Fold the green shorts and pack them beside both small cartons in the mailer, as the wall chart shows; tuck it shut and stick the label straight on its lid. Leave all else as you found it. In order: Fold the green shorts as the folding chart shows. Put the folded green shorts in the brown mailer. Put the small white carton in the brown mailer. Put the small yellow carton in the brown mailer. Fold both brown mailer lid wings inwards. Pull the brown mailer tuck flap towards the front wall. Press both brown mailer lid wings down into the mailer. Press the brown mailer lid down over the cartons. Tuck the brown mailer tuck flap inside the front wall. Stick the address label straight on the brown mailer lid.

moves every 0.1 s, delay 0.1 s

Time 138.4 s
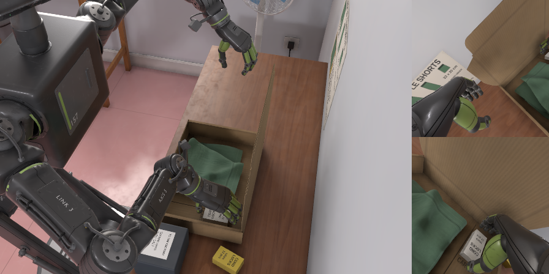C547 R507750418506600501599494490080t514499624i521595625m504594625r487594622l472595607e453686349 L519699507500600500409500542049t515485624i521421625m504421625r487421621l472419609e450660577

R498479500
R498477499t501500500m500501500r500501500
R495475492500502500500
R493473484499504500500t500498500i500502500m500503500r500503500l500501500
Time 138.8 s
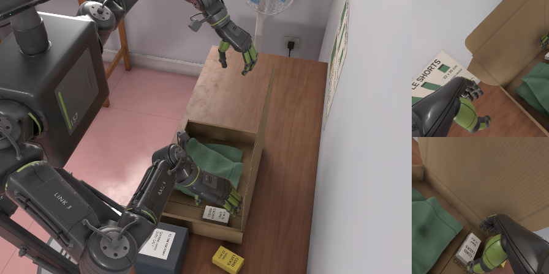C547 R506741418506600501599494490080t515499624i521595625m504594625r487595622l472595607e454681348 L519699507500600500409500542049t515485624i521421625m504421625r487421621l472419609e450660577

R490477472499507500500m500502500e489484483
R488484462499511501500t500497500i500503500m500503500r500503500l500503499e482486477
R489494455500513501500l500503499e475493475
R492502453500513500500t500498500i500502500m500502500r500502500l500503498e473497477
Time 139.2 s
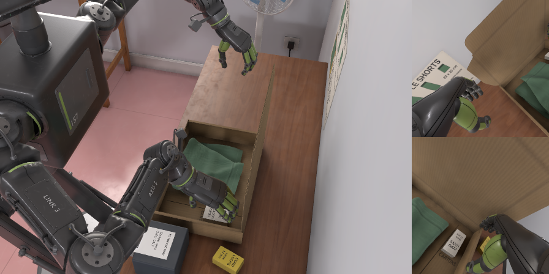C547 R503732406505600499598495479085t515496624i521597625m504597625r487598622l472596606e448675340 L519699508500600500409500542049t515485624i521421625m504421625r487421621l472419609e450661577

R497508460499511500500e479500484
R502511470499508500500m500501500e487503492
R510515478500506500500e494504497
R515517484500505500500
